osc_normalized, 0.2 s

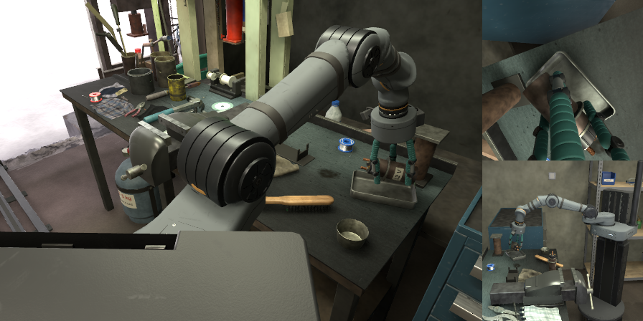R 581 -475 73, 6 -24 -97, -94 31 -13, 71. Base. Camera -162 -91 599, 84 3 -54, 3 -100 -1

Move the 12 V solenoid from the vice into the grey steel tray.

[0.000, -0.001, -0.075, 0.000, 0.000, 0.000, 0.04, 0.000, 0.000, 0.000]
